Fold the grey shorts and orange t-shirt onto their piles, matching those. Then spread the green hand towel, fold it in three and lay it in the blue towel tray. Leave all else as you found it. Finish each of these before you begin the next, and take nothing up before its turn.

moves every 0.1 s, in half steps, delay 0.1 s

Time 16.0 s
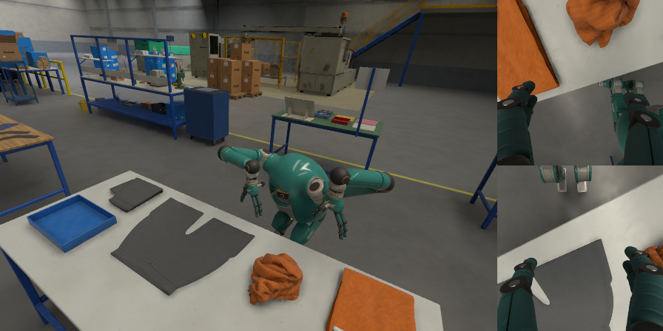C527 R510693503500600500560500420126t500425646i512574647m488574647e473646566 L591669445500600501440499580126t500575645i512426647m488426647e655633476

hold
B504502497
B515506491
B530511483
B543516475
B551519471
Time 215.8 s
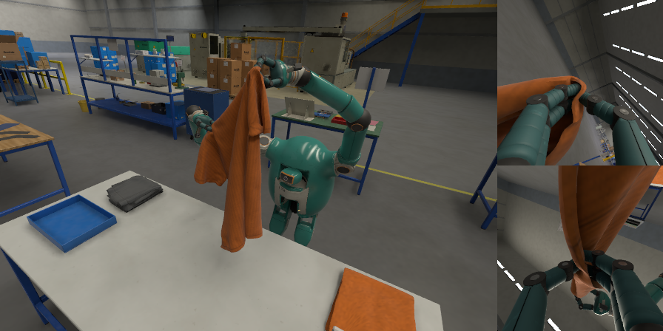C527 R467580473544505410580543542000t500496640i512505643m488506643e448637570 L507523441427491432477410537000t500505642i512493645m488494644e614566483

R491474508488522514500 L524508491508500506500
R494474505488522514500t500518489i500484492m500483492 L523508490508500506500
R496474504489522515500 L520508490510498505500
R497474503492520518500t500518489 L522506491510498505500
R499474501496518520500t500519489m500482491e502464514 L522508494507498505500
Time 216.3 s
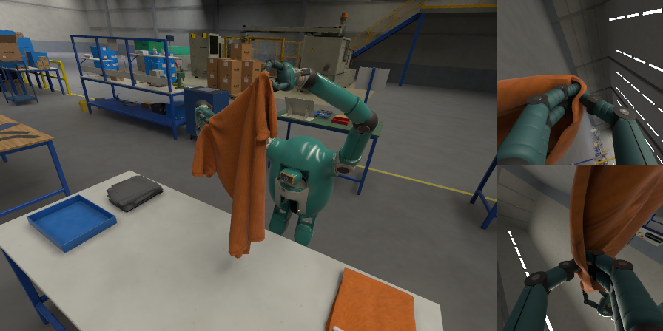C527 R464573475525501403579558521000t500496640i512505644m488506644e448632576 L513525438429493430481406529000t500505642i512493645m488494644e620566480

R500470500499516523500 L523508490507496505500
R500470500502516523500i500483492 L523508490507496505500
R499472501503516524500i500483491 L520510490508498506500
R499472501502516526500t500519488 L522510491508498506500e516508485
R500472500502516526500i500483491m500481490 L520510492507498505500e515510484
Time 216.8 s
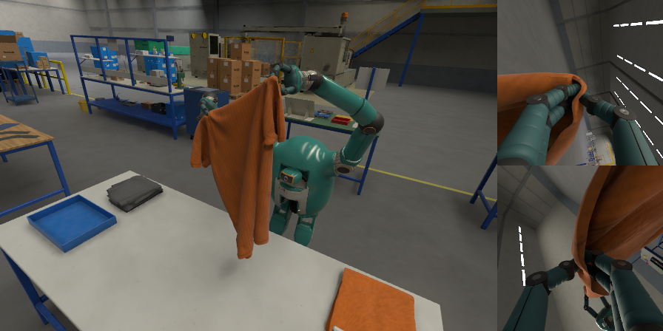C527 R464565475509506401566574510000t500496641i512505644m488506644e449622576 L519528436431495428485404522000t500505642i512493645m488494644e625567478

R503470500503516524500 L522508491507498505500e516508488
R500470500503516524500 L522510491508496506500
R500470500502514526500 L523510493508496506500
R500468500502514526500 L520510495507498505500
R500470500502516523500 L522510494507498505500
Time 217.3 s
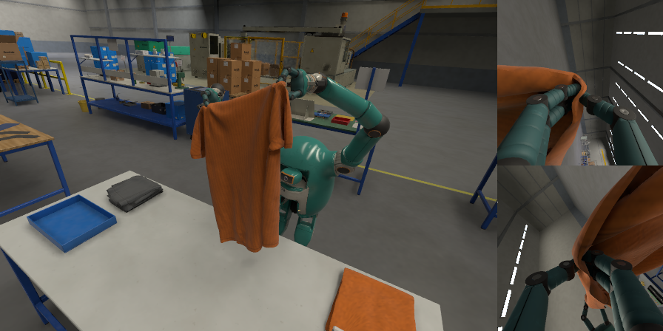C527 R463557475493508401548588504000t500496641i512504644m488506644e451613573 L525531434433496426489402515000t500505642i512493645m488494644e630569475

R501470499502516523500 L520510492507498505500
R501468499502516526500 L520510492508496506500
R501468499502516526500 L520512492508496506500
R500468500502514526500 L520512495505498506500
R501468499502514526500 L522510494505498506500
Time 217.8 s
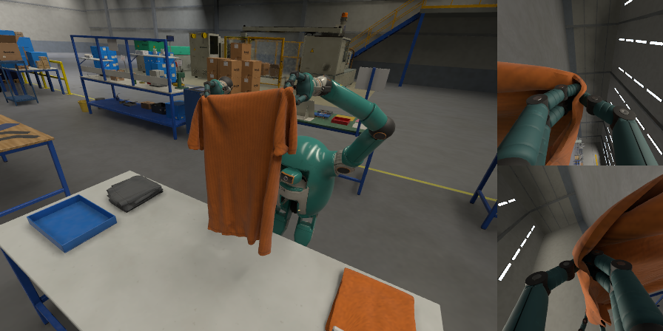C527 R463548474478506403526596500000t500497641i512504644m488506644e455605569 L531534432435498424494400508000t500505642i512493645m488494644e635571474

R501468499502516523500 L522510494507498505500
R501468499502516523500 L522510494507498505500
R500470500502514523500 L519510494507496505500
R500474500500512521500 L514510495507496505500
R500480500501510516500 L511508498506498503500
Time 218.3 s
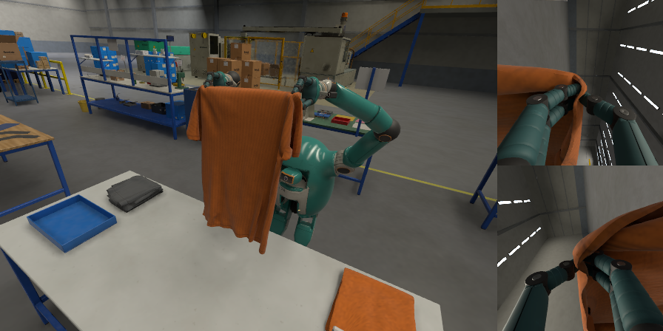C527 R463540474464502407505600500000t500497641i512504644m488506644e458599565 L536537430437500422499400502000t500505642i512493645m488494644e639572472

R500484500501508510500 L510506496504500502500
R500492500500504506500
hold
hold
hold
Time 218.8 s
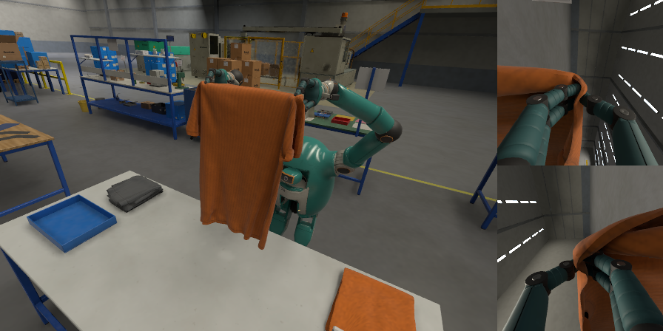C527 R463538474461500408500600500000t500497641i512504644m488506645e459598564 L537538430437501422499400500000t500505642i512493645m488494644e640572472

hold
L503500500
hold
hold
hold
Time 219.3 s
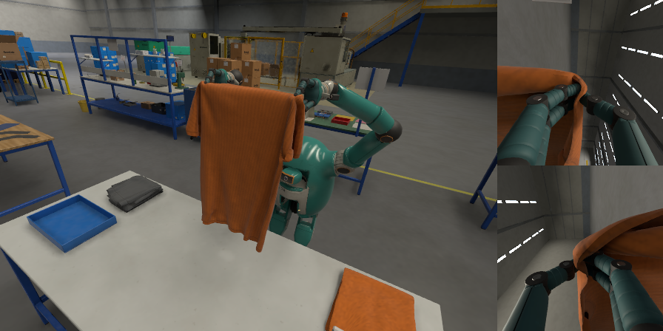C527 R463538474461500408500600500000t500497641i512504644m488506645e459598564 L537538430437501422499400500000t500505642i512493645m488494644e640572472

hold
hold
hold
hold
hold
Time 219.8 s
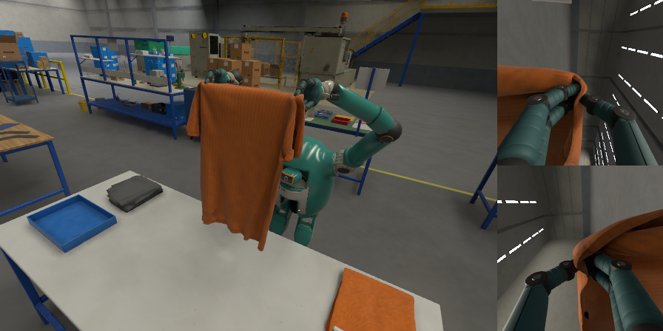C527 R463538474461500408500600500000t500497641i512504644m488506645e459598564 L537538430437501422499400500000t500505642i512493645m488494644e640572472

hold
hold
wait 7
B501498496
B504495488
B507491476
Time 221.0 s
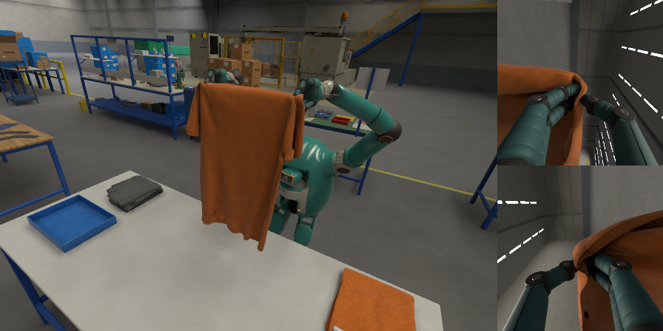C527 R461537476460500409500600500000t500497641i512504644m488506645e458598566 L535537431436500423500400500000t500505642i512493645m488494644e637572471

B510486465
B512481455
B515477446
R496498504 B517474437
B518472432
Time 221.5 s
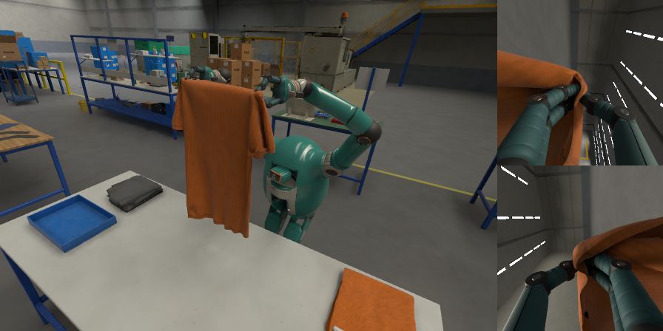C527 R435538499444500417500600500000t500497641i512504644m488506645e448598588 L499538441423501436499400500000t500505642i512493645m488494644e608572463

B519469426
B520468423
B521467421
B520467422
B520468424
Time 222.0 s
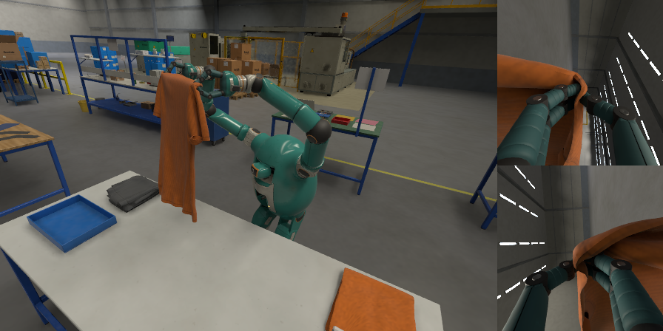C527 R402538545423500437500600500000t500497641i512504644m488506645e441598627 L447538472408501460499400500000t500505642i512493645m488494644e558572461

B519470427
L504498501 B518472432
B516475439
B514478446
B512482456
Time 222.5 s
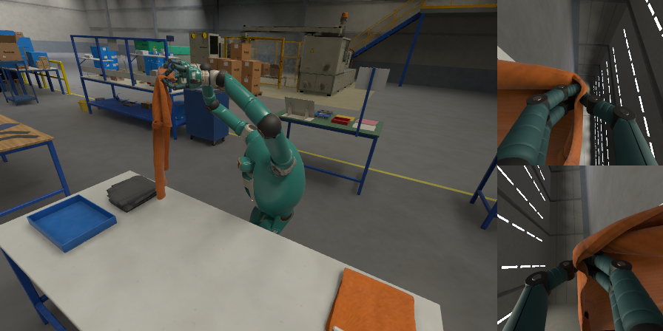C527 R386538591409500458500600500000t500497641i512504644m488506645e444598660 L412538509401501484499400500000t500505642i512493645m488494644e517572471

B510486466
B506491477
B503496488
hold
hold
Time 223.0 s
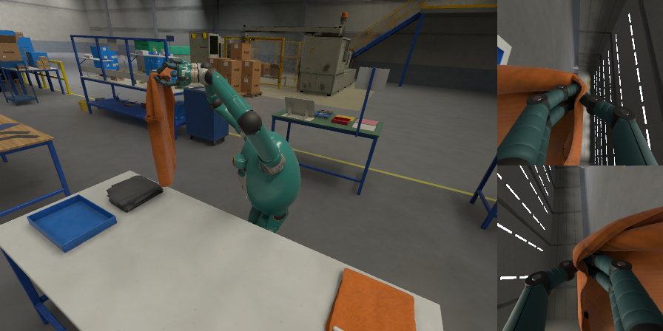C527 R384538606406500465500600500000t500497641i512504644m488506645e447598670 L403538522400501492499400500000t500505642i512493645m488494644e505572476

hold
hold
hold
hold
hold
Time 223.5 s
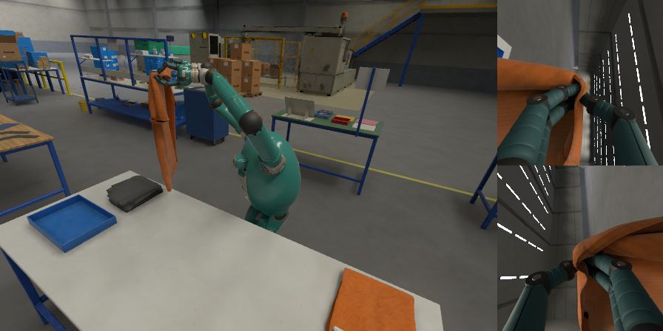C527 R384538605406500465500600500000t500497641i512504644m488506645e447598670 L404538521400501492499400500000t500505642i512493645m488494644e505572476

hold
hold
hold
R500500500
hold
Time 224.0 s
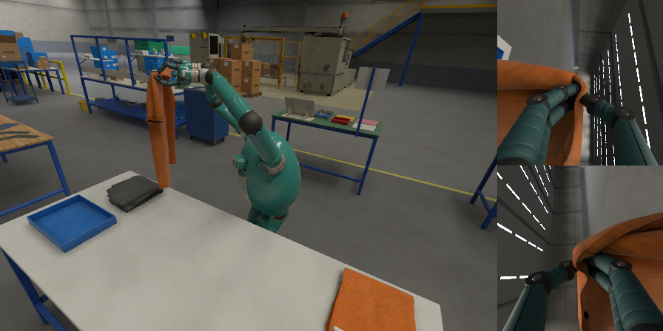C527 R384538605406500465500600500000t500497641i512504644m488506645e447598670 L404538521400501492499400500000t500505642i512493645m488494644e505572476

hold
hold
hold
hold
hold
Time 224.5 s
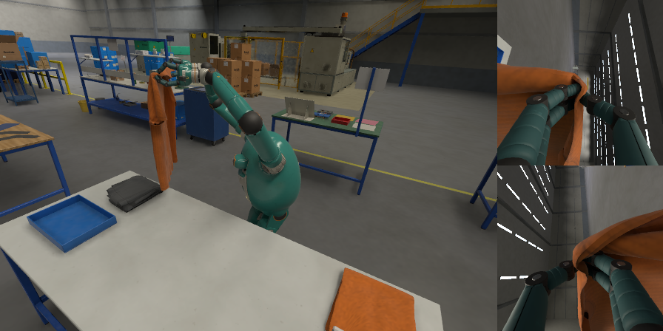C527 R384538605406500465500600500000t500497641i512504644m488506645e447598670 L404538521400501492499400500000t500505642i512493645m488494644e505572476

hold
hold
hold
hold
hold
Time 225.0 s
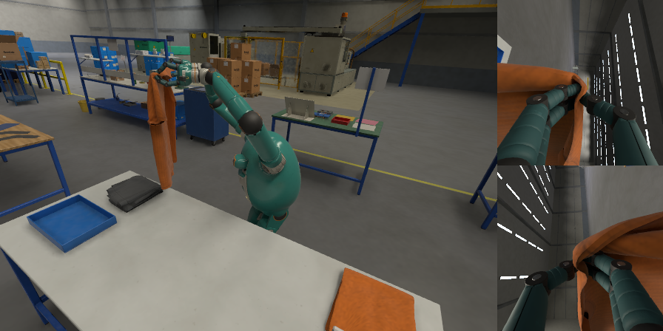C527 R384538605406500465500600500000t500497641i512504644m488506645e447598670 L404538521400501492499400500000t500505642i512493645m488494644e505572476

hold
hold
hold
hold
hold
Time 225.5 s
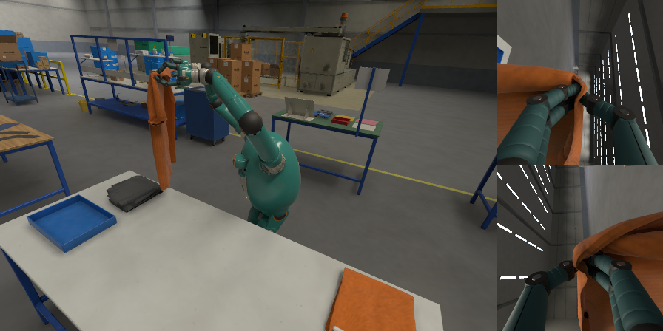C527 R384538605406500465500600500000t500497641i512504644m488506645e447598670 L404538521400501492499400500000t500505642i512493645m488494644e505572476

hold
hold
hold
hold
hold
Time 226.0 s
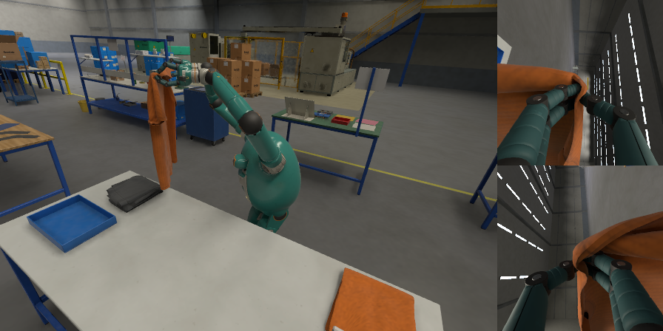C527 R384538605406500465500600500000t500497641i512504644m488506645e447598670 L404538521400501492499400500000t500505642i512493645m488494644e505572476

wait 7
R502502498 L496502496
R502504494500502500500 L490504490502500500500
R502508488500504500500 L484508484504500500500
R504510484502504500500 L481510478504502500500
R507512478502506498500 L477512473504502500500
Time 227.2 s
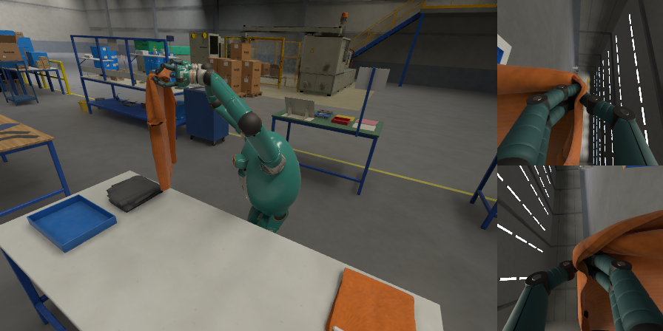C527 R385539603406500466500600500000t500497641i512504644m488506645e446597669 L400539518400501492499400498000t500505642i512493645m488494644e504574475

R507514476500506498500 L473514469506502500500
R507516474500506500500 L469518467506502500500
R507518472500508500500 L467518467506502500500
R509518470500508498500 L467518467506502500500
R509518470500506498500 L467518467506502500500
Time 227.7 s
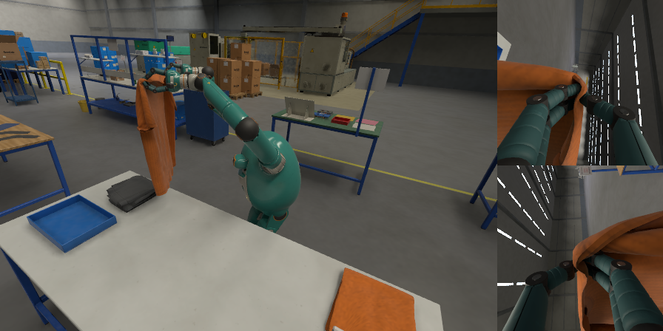C527 R387544596404501473501600500000t500497641i512504644m488506645e444596664 L392544510400501494499400493000t500505642i512493645m488494644e501578471

R509518470500506500500 L467518467506502500500
R507518470500508500500 L465518469506502498500
R507516470500508498500 L467518469506502498500
R507518468500506498500 L467518469506502500500
R509518466500506500500 L467518469508502500500e490510498
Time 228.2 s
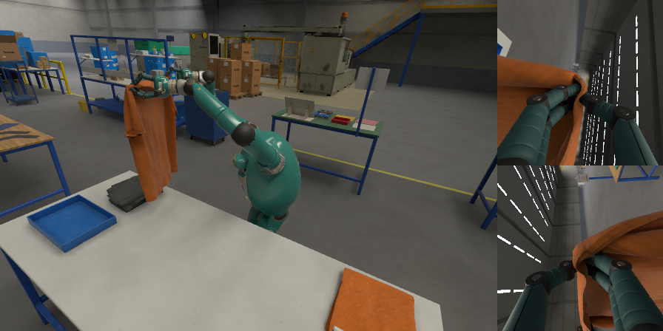C527 R389549587402502479502600500000t500497641i512504643m488506645e442595657 L383549501400502496498401487000t500505642i512493645m488494644e497583469

R509518468500508500500 L467518471508502500500
R509516468500508498500 L467518473506500500500
R509516466502508498500 L467518471506500500500
R507518466502506500500 L467518471506502500500
R507518464500506500500 L467518471506502498500
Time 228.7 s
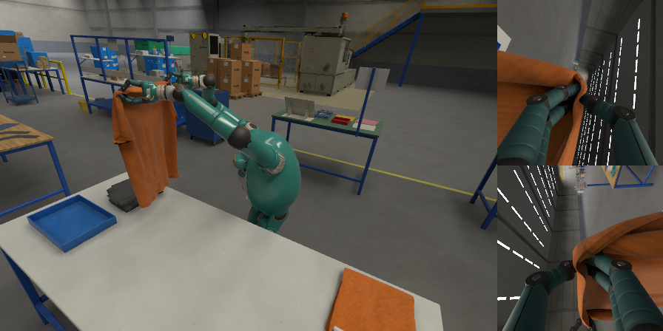C527 R391554578401503485503600501000t500497641i512504643m488506645e440594648 L373554494400503498498402481000t500505642i512493645m488494644e493586470

R507518464500508498500 L467518473506502498500
R509518464500508498500 L467518475506502500500
R509518464500506500500 L467518473506502500500
R507518464500506500500 L467518473506500500500
R505518462500508498500 L467518477506500500500
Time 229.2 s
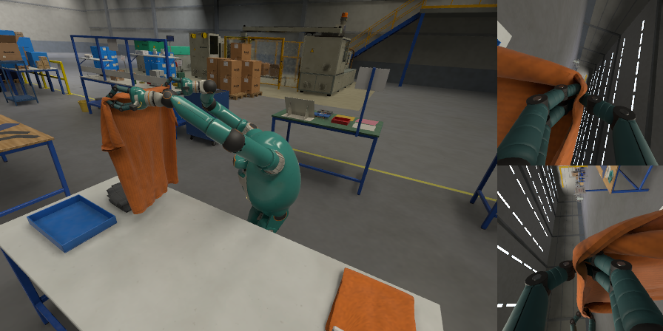C527 R393558568400503492503600500000t500497641i512504643m488506645e439592638 L364558487400504499496403475000t500505642i512493645m488494644e487590471

R507518462500508498500 L467518477506502498500
R507516462500506500500 L467520475508502498500
R507516462500506500500 L469520475508500500500
R507518462500508498500 L468518479506500500500
R507516464500506498500 L470516479506502498500
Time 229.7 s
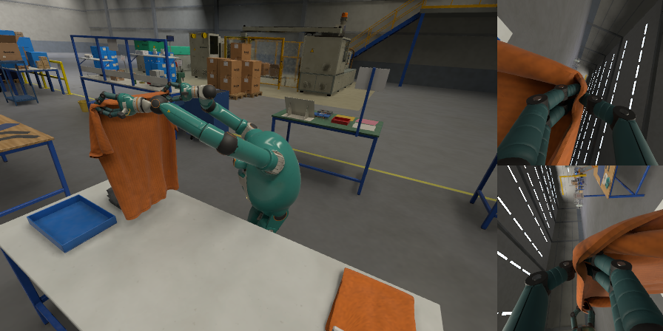C527 R394563558400505499505600500000t500497641i512504643m488506645e440591625 L355563481400505501495405469000t500505642i512493645m488494644e480595475

R505514468500506500500 L474514481
R503510476 L480512486504500500500
R502508482500502500500 L484510490504500500500
R502506488500502498500 L490506492
R502502492t500520488 L494504498
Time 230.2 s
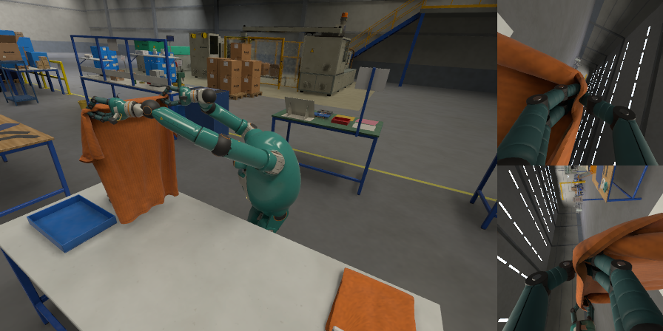C527 R395566552400505502505600500000t500497641i512504643m488506645e441592618 L350566478400505503494406466000t500505642i512493645m488494644e475598479

R502500498
hold
Ri500483491m500480489
hold
hold
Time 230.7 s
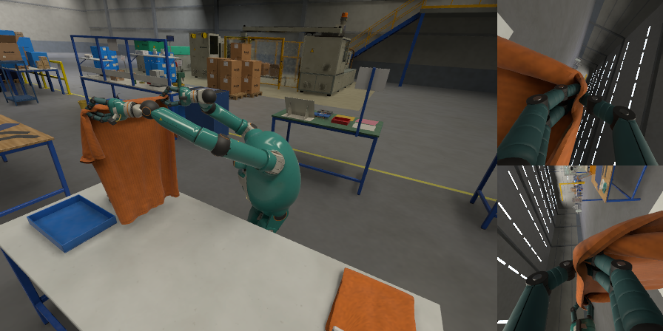C527 R395566551400505503505600500000t500497641i512504644m488507645e441591617 L350566478400505503494406466000t500505642i512493645m488494644e474599480

hold
hold
hold
hold
hold
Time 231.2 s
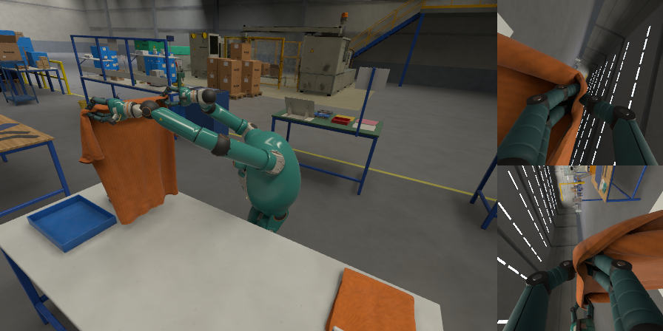C527 R395566551400505503505600500000t500497641i512504644m488507645e441592617 L350566478400505502494406466000t500505642i512493645m488494644e474599480

R504504500 L504504496
R508512498500500498500 L508510494502500498500
R512520494500500496500 L514520490500500496500
R516526490500500494500 L518526490500500494500e527496469
R522534487500500492500 L522532487500500492500
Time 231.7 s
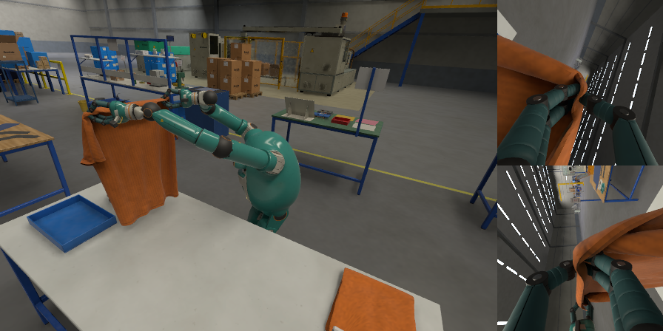C527 R397571550400508503508600500000t500497641i512504644m488507645e441593616 L353571476400508502491406466000t500505642i512493645m488494644e478599474

R526540485500500492500e504498490 L528534487500500492500
R528546481500500490500e508490492 L530546483500500490500
R530542481500500490500e514480492 L532546481500500490500
R535540479500500492500e518476492 L534544481500500490500
R537542479500500492500e522472491 L536542481500500492500
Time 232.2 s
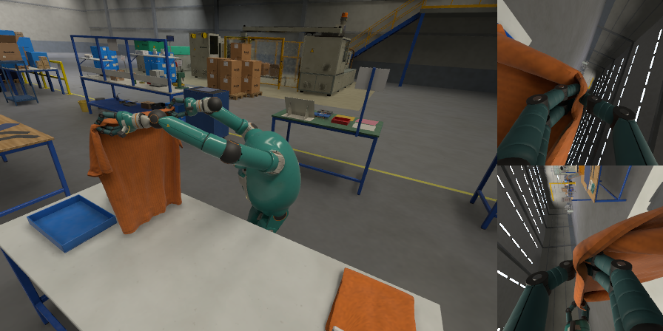C527 R405582545401516502516599500000t500497641i512504644m488507645e443589613 L361582472401516502484407466000t500505642i512493645m488494644e487600463

R537540479500500490500e526470487 L539538479500500492500
R537540479500500490500e526472487 L537542477498500490500
R539536477498500490500e530470483 L539536477500500492500
R539540477500500490500e531472479 L539544477500500490500
R539538477500500492500e531474479 L539540477500500492500
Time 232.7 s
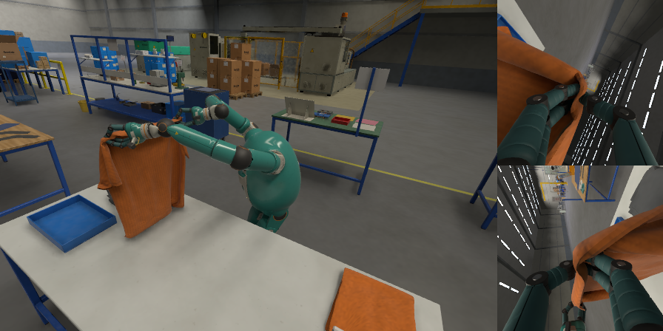C527 R415593538403523502523597500000t500497641i512504644m488506645e451581609 L371593466403524502477409466000t500505642i512493645m488494644e498602455

R539536477500500492500e533474477 L541538477500500492500
R541536477500500492500 L541534477500500492500
R539538479500500490500 L541540477500500490500
R537542479500500490500 L537546477500500490500
R537538477500500492500 L537540477500500492500
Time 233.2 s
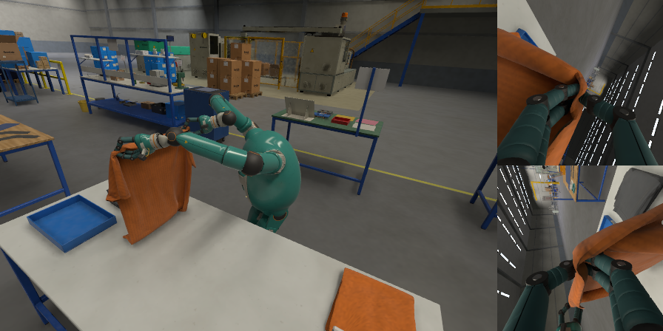C527 R425604532405531502531595499000t500497641i512504644m488506645e456580601 L381603459405531502471411466000t500505642i512493645m488494644e508604449

R539538477500500494500 L539538477500500494500
R539538479500500494500 L541538477500502494500
R539540479500500492500 L539540479500502492500
R537540479500500492500 L537540479500500492500
R535538479498500494500 L537540477500500492500
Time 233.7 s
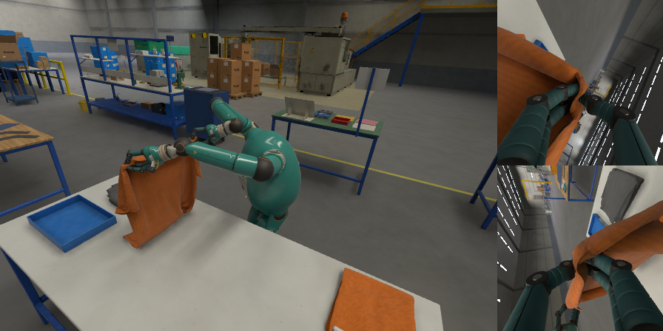C527 R436615526407537502537593500000t500497641i512504644m488506645e459584592 L391614453407537502465413466000t500505642i512493645m488494644e518608444

R537538479498500494500 L539540477498500494500
R539538477500500494500 L539540479500500494500
R539538477500500494500 L539540479500500492500
R537540479500500494500 L539542477500500492500
R535540479500500492500 L537542479500500494500
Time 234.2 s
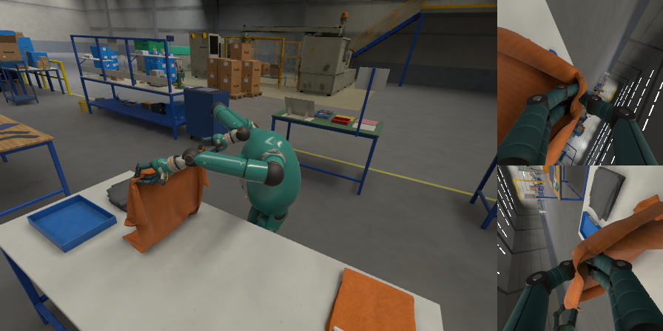C527 R446625520409542502542591499000t500497641i512504644m488506645e462590583 L401625447409542502460415467000t500505642i512493645m488494644e528610442

R535538479500500494500e578444484 L537540479500500494500e520504498
R534534481500500496500 L535536479500500494500e532508497
R532524487498502496500 L534528483500500496500e528504499
R524530487500500494500 L524530487e522506499
R514514490500500496500 L514516490500500498500
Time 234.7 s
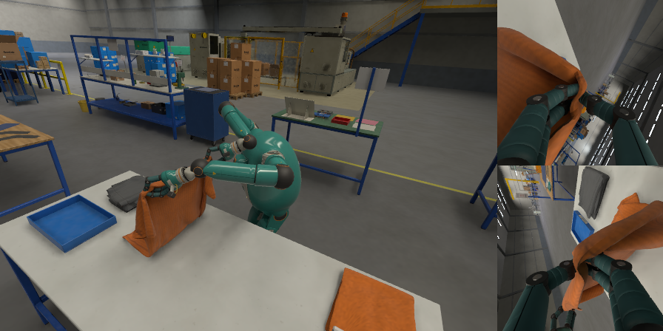C527 R454634515411546502546589499000t500497641i512504644m488506645e473586577 L410634442411546502456416466000t500505642i512493645m488494644e536612441

R512514494 L510516494
L508506496
hold
R500500500
hold
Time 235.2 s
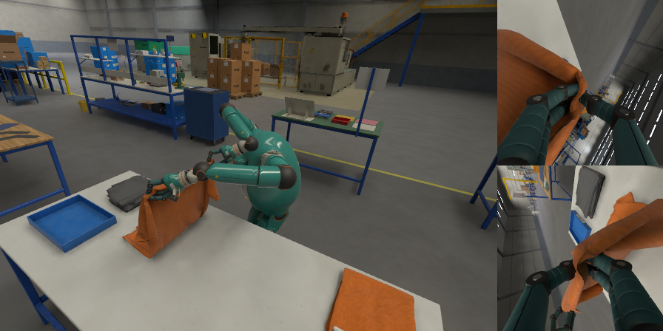C527 R455636514412547502547588499000t500497641i512504644m488506645e474587576 L411636441411546502456417466000t500505642i512493645m488494644e538612441

hold
hold
hold
hold
hold
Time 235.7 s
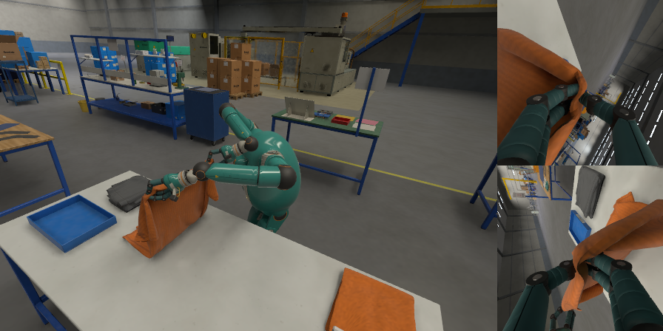C527 R455636514412547502547588499000t500497641i512504644m488506645e474587576 L411636441412547502455417466000t500505642i512493645m488494644e538612441

hold
hold
R498500502 L498500502 B499501500
R496500504 L496500502
R496500504 L494500502 B498502500
R494498504 L492500502 B497503500
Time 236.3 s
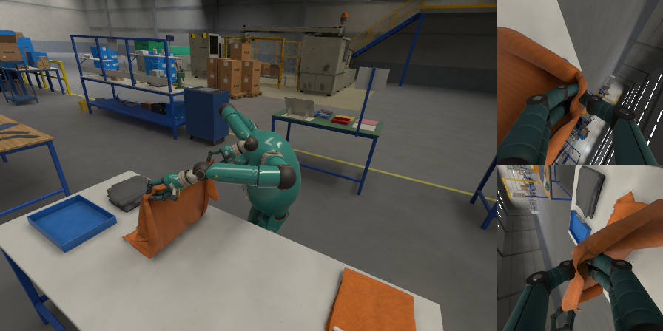C527 R455636514412547502547588499000t500497641i512504644m488506645e474587576 L411636441412547502455417466000t500505642i512493645m488494644e538612441

R494500504 L492500504 B497503500
R494500506 L494498504 B497504500
R490500508 L490498506 B496504500
R488500508 L488500506 B495505500
R490500508 L488500508 B495505500
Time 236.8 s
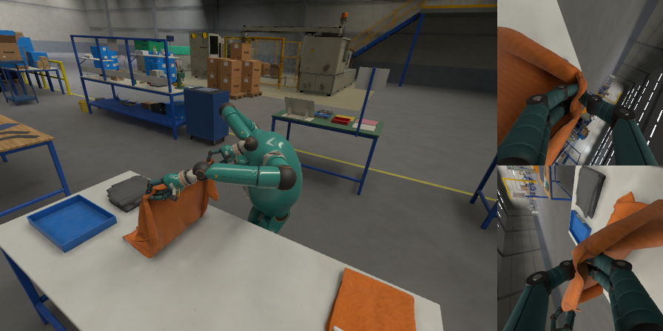C527 R455636514412547502547588499000t500497641i512504644m488506645e474586576 L411636441412547502455417466000t500505642i512493645m488494644e538612439

R490498510e494492512 L486500510 B494506500
R486498510e496490512 L484500510 B493507500
R484498512 L484500510 B493507500
R484500512 L484500510 B493507500
R482500512 L480500512 B493508500
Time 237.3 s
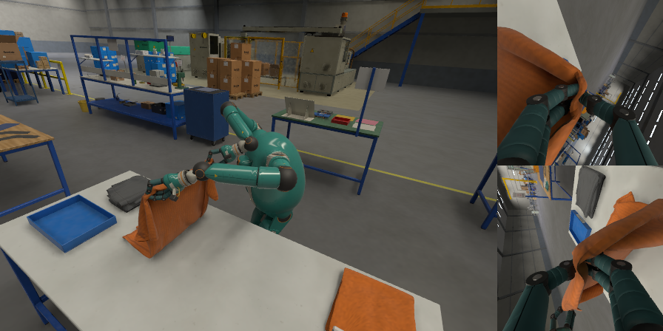C527 R455636514412547502547588499000t500497641i512504644m488506645e476585576 L412636441412547502455417466000t500505642i512493645m488494644e538611437

R480500512 L478500513 B492509500
R480500512 L480500512 B491509500
R482500514 L480500512 B491509500
R482500516 L478498515 B491510500
R476500517 L476498515 B490510500
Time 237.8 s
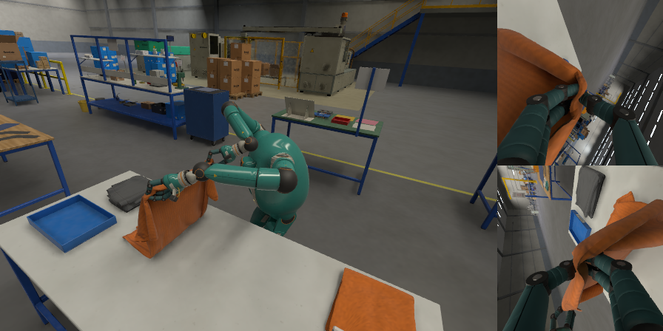C527 R456636514412547502547588499000t500497641i512504644m488506645e478584577 L411636441412547502455417467000t500505642i512493645m488494644e537611434

R474500515 L474500513 B490510500
R476498515 L476500513 B490511500
R478498517 L476500517 B489511500
R476500517 L474500515 B489511500
R474500517 L474500515 B489512500
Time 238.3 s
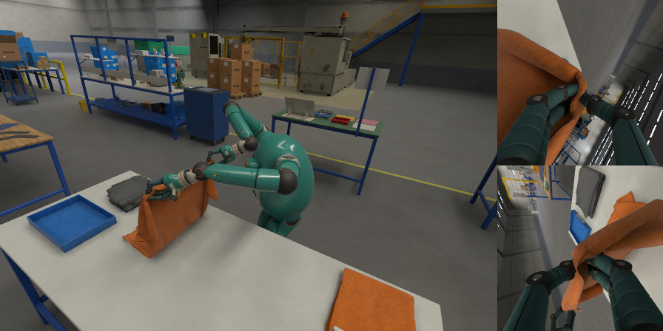C527 R455636514412547502547588499000t500497641i512504644m488506645e480584578 L411636441412547502455417467000t500505642i512493645m488494644e537611431

R472500517 L472500517 B489512499
R472500517 L472502515 B488512499
R474500517 L472500517 B488512500
R474498519 L472498519 B488512500
R474498519 L472500517 B488512500
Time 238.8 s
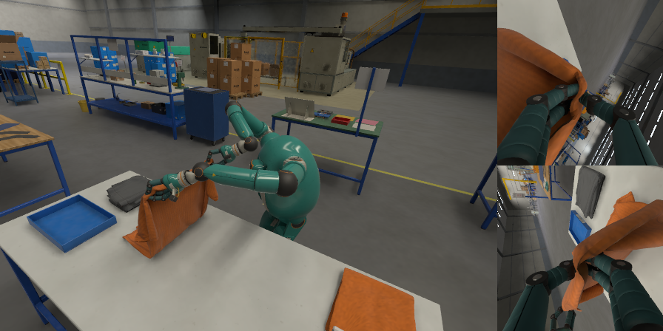C527 R455636514412547502547588499000t500497641i512504644m488506645e484584579 L411636441412547502455417467000t500505642i512493645m488494644e537611428

R472500519 L470502517 B488513500
R472500519 L470502517 B488513500
R472500517 L472500517 B488513500
R472500517 L472498517 B488512500
R472500519 L472498519 B488512500
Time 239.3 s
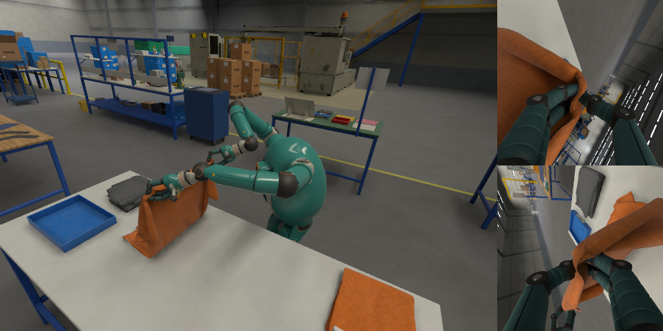C527 R455636513412547503547588499000t500497641i512504644m488506645e487584580 L411636441412547502455417467000t500505642i512493645m488494644e536612426

R472500519 L472500519e472494517 B488512500
R472500519 L472500517 B488513500
R474498517 L472500515 B488513500
R476498515 L472502515 B489512500
R474500517e494498522 L472502517 B489511500
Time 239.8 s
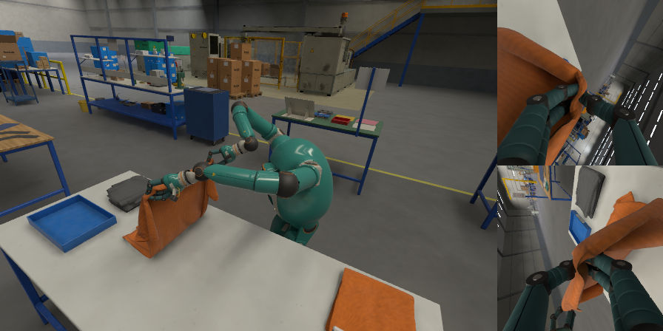C527 R456636513412547503547588499000t500497641i512504644m488506645e492585581 L412636441412547502455417467000t500505642i512493645m488494644e536611426

R472502519e496496522 L472500519 B489511500
R474500519 L474498517 B489511500
R478500516 L476500513 B489511500
R476498515 L476500513 B489511500
R476498515 L476500515 B490511500
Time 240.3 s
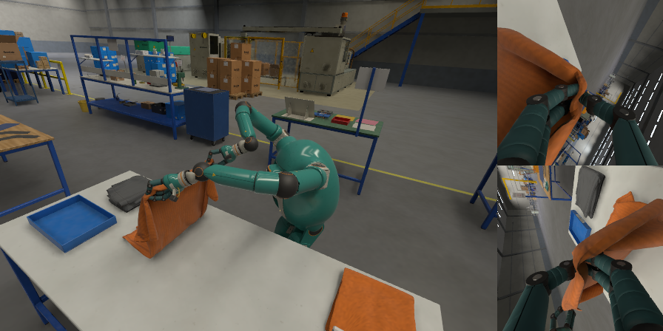C527 R456636513412547503547588499000t500497641i512504644m488506645e498585582 L411636441412547502455417467000t500505642i512493645m488494644e537612426

R478500516 L476500515 B491510500
R478500516m500480489 L476500513 B491510500
R478500516 L478502514 B491510500
R480500514 L480500512 B491509499
R482500512 L482500510 B492508499
